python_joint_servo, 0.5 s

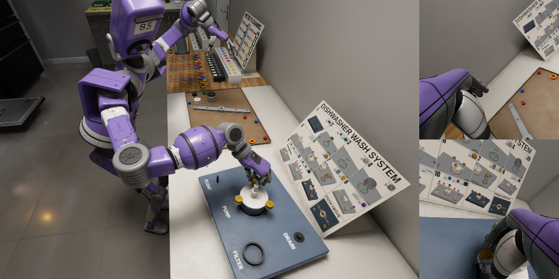R joints 105 62 -77 99 54 -71 58, 592 -321 104, 0 0 -100, 96 -28 0, 16, tips 14 30 124, 23 60 125, 6 61 125, -10 43 56. L joints 144 69 -73 126 90 -97 56, 418 239 333, 0 0 -100, -100 0 0, 96, tips 15 12 123, 21 -106 124, 4 -106 125, -13 -107 122. Torso joints 409. Base. Camera 482 -821 730, -8 74 -66, 99 10 -1
right.servo_j([1.838, 1.080, -1.350, 1.730, 0.940, -1.236, 1.005])
right.gripper.move(0.016)
right.move_thumb(0.014, 0.030, 0.124)
right.move_index(0.023, 0.060, 0.125)
right.move_middle(0.006, 0.061, 0.125)
right.move_ring(-0.010, 0.043, 0.056)
left.servo_j([2.510, 1.206, -1.282, 2.195, 1.578, -1.699, 0.980])
left.gripper.move(0.096)
left.move_thumb(0.015, 0.012, 0.123)
left.move_index(0.021, -0.106, 0.124)
left.move_middle(0.004, -0.106, 0.125)
left.move_ring(-0.013, -0.107, 0.122)
torso.move(0.409)
base.move(0.000, 0.000, 0.000)

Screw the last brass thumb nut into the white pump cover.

right.servo_j([1.873, 1.009, -1.387, 1.717, 0.855, -1.429, 1.299])
right.gripper.move(0.002)
right.move_thumb(0.018, 0.058, 0.113)
right.move_index(0.022, 0.048, 0.121)
right.move_middle(0.006, 0.051, 0.119)
left.servo_j([2.511, 1.205, -1.282, 2.194, 1.578, -1.700, 0.981])
